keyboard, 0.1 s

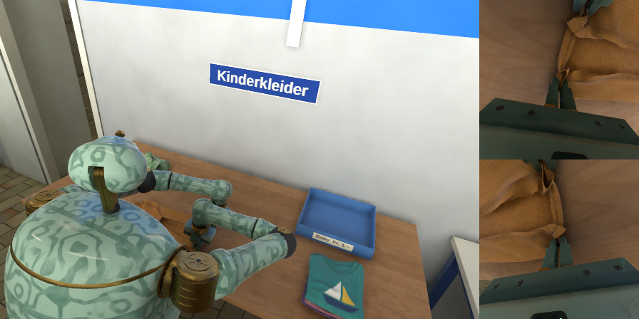R -112 849 749, -13 99 11, 92 16 -35, 6. L -62 849 858, -15 99 4, -92 -15 37, 5. Base. Camera 1665, 3 51 86, 100 -6 0

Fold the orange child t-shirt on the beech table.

R> x2 L> x3
